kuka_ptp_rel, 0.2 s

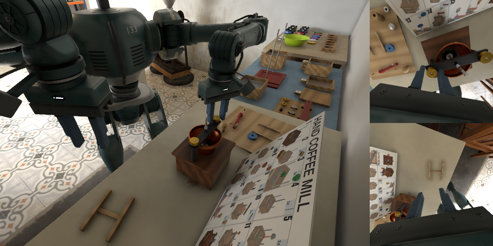R joints 108 27 -89 83 -75 102 87, 496 -118 273, 0 -1 -100, -50 -86 1, 40. L joints 98 51 -90 109 97 -94 -122, 430 212 176, -1 0 -100, -2 -100 0, 32. Torso joints 356. Base. Camera 804 -62 512, -72 32 -62, 42 91 -2

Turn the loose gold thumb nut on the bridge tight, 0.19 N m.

R: PTP_REL {A1 0.02, A2 0.01, A3 0.01, A4 0.05, A5 0.01, A6 0.00, A7 0.04}
L: PTP_REL {A1 -0.22, A2 0.13, A3 0.36, A4 0.10, A5 -0.03, A6 -0.07, A7 24.20}
